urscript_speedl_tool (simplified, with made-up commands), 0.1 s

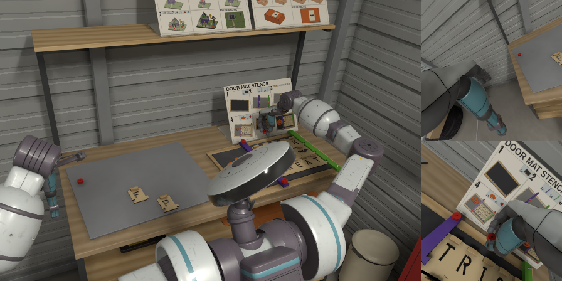R 336 935 1633, 0 100 0, -53 0 85, 15, tips 21 41 152, 31 78 154, 6 74 153. L -430 718 795, -1 100 0, 66 0 -75, 119, tips 21 14 152, 30 -130 154, 6 -130 154. Base. Camera 1021, 3 53 85, 100 -6 0

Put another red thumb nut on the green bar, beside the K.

right: speedl(in_tool([-0.231, -0.014, 0.004, 0.00, 0.00, 0.00]), a=5)
right: rq_move(255)
right: set_thumb([0.000, 0.000, 0.000])
right: set_index([0.000, 0.000, 0.000])
right: set_middle([0.000, 0.000, 0.000])
left: speedl(in_tool([0.000, 0.000, 0.000, 0.00, 0.00, 0.00]), a=5)
left: rq_move(0)
left: set_thumb([0.000, 0.000, 0.000])
left: set_index([0.000, 0.000, 0.000])
left: set_middle([0.000, 0.000, 0.000])
set_base([0.000, 0.000, 0.00])
